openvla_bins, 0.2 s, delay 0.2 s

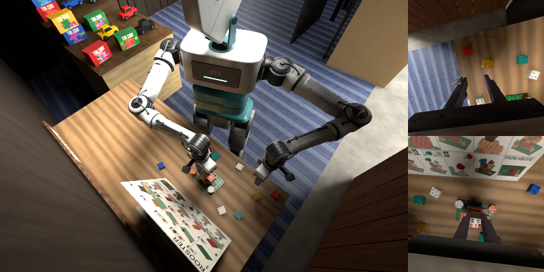R -5 169 889, 4 54 84, -69 -60 42, 30. L 263 194 880, 4 54 84, -73 59 -34, 51. Base. Camera 938, -4 -54 -84

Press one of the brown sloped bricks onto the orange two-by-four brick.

128 130 130 128 128 128 0 128 128 128 128 128 128 102 128 128 128
